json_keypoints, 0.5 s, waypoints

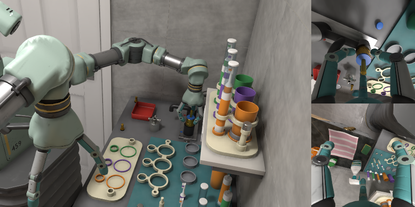R 360 -162 396, 0 0 -100, 0 100 0, 142, tips 0 -82 147, 71 41 147, -71 41 147. L 455 574 93, 0 1 -100, 90 -45 0, 44, tips 0 30 146, 26 -15 147, -26 -15 146. Base. Camera 669 -507 841, -28 80 -53, 93 37 7
{"right": {"points": [360.8, -162.4, 516.1, 360.2, -243.4, 396.1, 360.5, -81.3, 396.1], "thumb": [0.0, -81.8, 146.7], "index": [70.7, 40.8, 146.7], "middle": [-70.7, 40.8, 146.7]}, "left": {"points": [455.2, 573.3, 212.9, 483.7, 559.6, 92.8, 426.3, 588.2, 93.0], "thumb": [0.0, 29.5, 146.3], "index": [26.3, -14.9, 147.0], "middle": [-26.4, -15.1, 146.1]}, "base": [0.0, 0.0, 0.000]}

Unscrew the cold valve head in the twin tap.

{"right": {"points": [360.6, -162.4, 516.1, 360.1, -243.4, 396.1, 360.4, -81.3, 396.2]}, "left": {"points": [454.4, 574.0, 212.5, 451.5, 546.8, 92.5, 457.8, 601.9, 92.6], "thumb": [0.0, 25.5, 146.3], "index": [21.3, -12.0, 146.0], "middle": [-23.4, -13.1, 146.1]}, "base": [-0.1, 0.2, 0.000]}
